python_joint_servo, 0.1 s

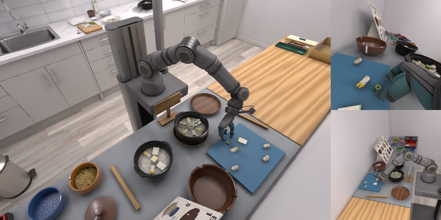R joints -15 50 15 84 118 -72 -4, 555 78 42, 48 -13 -87, -26 -97 0, 16, tips 13 19 104, 13 59 106, 5 36 62. Torso joints 568. Base. Camera 748 -408 727, -56 40 -72, 62 79 -5
arm.servo_j([-0.270, 0.875, 0.261, 1.466, 2.059, -1.263, -0.075])
arm.gripper.move(0.016)
arm.move_thumb(0.013, 0.019, 0.104)
arm.move_index(0.013, 0.059, 0.106)
arm.move_middle(0.005, 0.036, 0.062)
torso.move(0.568)
base.move(0.000, 0.000, 0.000)

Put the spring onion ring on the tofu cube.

arm.servo_j([-0.269, 0.930, 0.252, 1.418, 2.046, -1.250, -0.076])
arm.gripper.move(0.018)
arm.move_thumb(0.013, 0.018, 0.104)
arm.move_index(0.013, 0.060, 0.106)
